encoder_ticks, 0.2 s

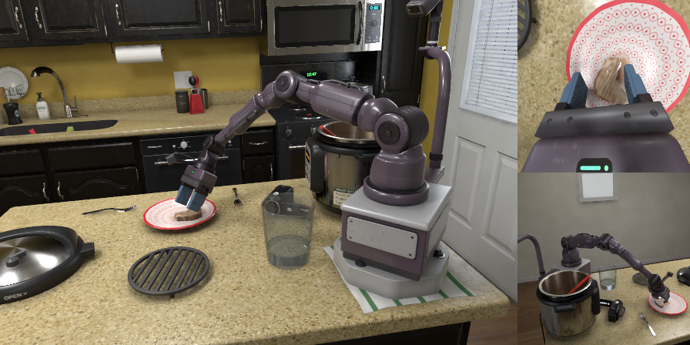R joints 14 74 23 61 20 46 83, 551 86 968, 11 58 -80, 97 -24 -5, 60. Camera -214 749 1420, 57 -75 -35, -80 -59 -4
2206,2889,2308,2745,2278,2571,2993,60

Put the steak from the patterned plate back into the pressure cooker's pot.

2196,2926,2306,2718,2279,2560,2984,60
